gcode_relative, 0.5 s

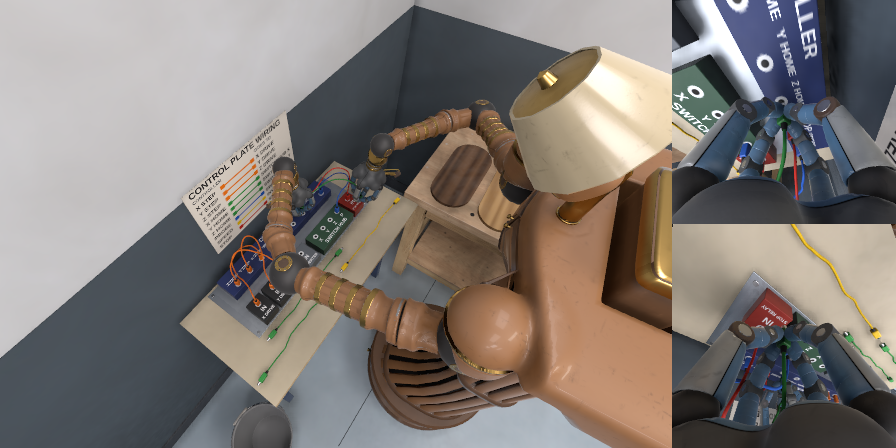R 572 -251 129, 17 13 -98, 12 98 15, 9, tips 0 -14 178, 14 0 178, 0 15 178, -15 0 177. L 771 -104 90, -2 -15 -99, 93 37 -8, 9, tips 0 12 176, 13 0 178, 1 -16 178, -16 -1 176. Base. Camera 230 510 1221, 28 -46 -84, -86 -50 -1

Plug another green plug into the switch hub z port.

T1 G91 G1 X0.0 Y0.0 Z0.0 A0.0 B0.0 C0.0 S0.0
T2 G91 G1 X-0.5 Y-0.6 Z-6.7 A0.5 B0.0 C0.0 S0.0
